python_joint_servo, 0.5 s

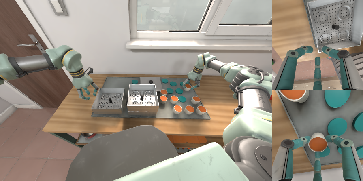R joints 82 63 -92 56 -117 96 115, 502 -594 771, 0 0 -100, 88 48 0, 47, tips 0 -30 146, 28 16 146, -28 16 147. L joints 104 30 -105 94 -108 97 -57, 525 142 879, 0 0 -100, 1 -100 0, 30, tips 0 23 147, 20 -12 147, -20 -11 146. Torso joints 260. Base. Camera 103 -25 1296, 66 -19 -73, -28 -96 0
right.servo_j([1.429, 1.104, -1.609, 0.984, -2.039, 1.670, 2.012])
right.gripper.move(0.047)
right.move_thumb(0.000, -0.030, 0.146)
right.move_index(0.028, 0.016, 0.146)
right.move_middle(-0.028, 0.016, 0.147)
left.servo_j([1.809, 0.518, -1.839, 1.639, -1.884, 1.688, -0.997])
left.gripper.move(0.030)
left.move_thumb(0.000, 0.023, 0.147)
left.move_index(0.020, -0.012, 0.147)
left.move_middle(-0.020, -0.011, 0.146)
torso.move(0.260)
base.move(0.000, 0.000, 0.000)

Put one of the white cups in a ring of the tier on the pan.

right.servo_j([1.557, 1.179, -1.619, 1.266, -2.123, 1.819, 2.154])
right.gripper.move(0.032)
right.move_thumb(0.000, -0.018, 0.142)
right.move_index(0.012, 0.007, 0.140)
right.move_middle(-0.011, 0.006, 0.140)
left.move_middle(-0.020, -0.011, 0.147)
base.move(0.000, 0.000, 0.001)
